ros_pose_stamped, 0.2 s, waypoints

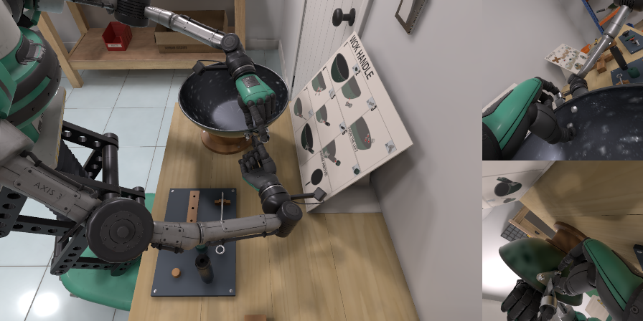R 515 -142 111, -3 83 55, -2 55 -83, 4, tips 15 33 124, 16 59 125, 7 44 74, -10 41 66, -22 40 59. L 516 -145 144, 4 -50 -87, -7 86 -50, 44, tips 14 -9 124, 14 -92 125, 6 -45 63, -10 -43 56, -22 -42 51. Base. Camera 341 -604 646, 17 60 -78, 96 -29 -1
right_pose: {position: {x: 0.5155, y: -0.1416, z: 0.1105}, orientation: {x: -0.473, y: -0.009, z: 0.019, w: 0.881}}
right_gripper: {position: 0.0040}
right_thumb: {thumb_x: 0.0149, thumb_y: 0.0329, thumb_z: 0.1244}
right_index: {index_x: 0.0157, index_y: 0.0593, index_z: 0.1252}
right_middle: {middle_x: 0.0068, middle_y: 0.0445, middle_z: 0.0744}
right_ring: {ring_x: -0.0100, ring_y: 0.0411, ring_z: 0.0658}
right_little: {little_x: -0.0215, little_y: 0.0400, little_z: 0.0594}
left_pose: {position: {x: 0.5158, y: -0.1451, z: 0.1441}, orientation: {x: -0.041, y: 0.965, z: -0.259, w: 0.010}}
left_gripper: {position: 0.0440}
left_thumb: {thumb_x: 0.0144, thumb_y: -0.0094, thumb_z: 0.1244}
left_index: {index_x: 0.0144, index_y: -0.0919, index_z: 0.1254}
left_middle: {middle_x: 0.0061, middle_y: -0.0450, middle_z: 0.0628}
left_ring: {ring_x: -0.0104, ring_y: -0.0426, ring_z: 0.0558}
left_little: {little_x: -0.0219, little_y: -0.0420, little_z: 0.0508}
base: {forward: 0.0000, left: 0.0000, turn_left: 0.000}

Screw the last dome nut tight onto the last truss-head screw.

right_pose: {position: {x: 0.5154, y: -0.1418, z: 0.1097}, orientation: {x: -0.474, y: -0.004, z: 0.017, w: 0.880}}
right_gripper: {position: 0.0070}
right_thumb: {thumb_x: 0.0099, thumb_y: 0.0319, thumb_z: 0.1244}
right_index: {index_x: 0.0217, index_y: 0.0613, index_z: 0.1252}
right_ring: {ring_x: -0.0100, ring_y: 0.0411, ring_z: 0.0650}
right_little: {little_x: -0.0213, little_y: 0.0400, little_z: 0.0595}
left_pose: {position: {x: 0.5152, y: -0.1454, z: 0.1434}, orientation: {x: -0.046, y: 0.964, z: -0.261, w: 0.011}}
left_gripper: {position: 0.0288}
left_thumb: {thumb_x: 0.0160, thumb_y: -0.0265, thumb_z: 0.1229}
left_index: {index_x: 0.0159, index_y: -0.0778, index_z: 0.1264}
left_middle: {middle_x: 0.0061, middle_y: -0.0443, middle_z: 0.0630}
left_ring: {ring_x: -0.0107, ring_y: -0.0429, ring_z: 0.0554}
left_little: {little_x: -0.0212, little_y: -0.0411, little_z: 0.0512}
base: {forward: -0.0001, left: 0.0001, turn_left: 0.000}
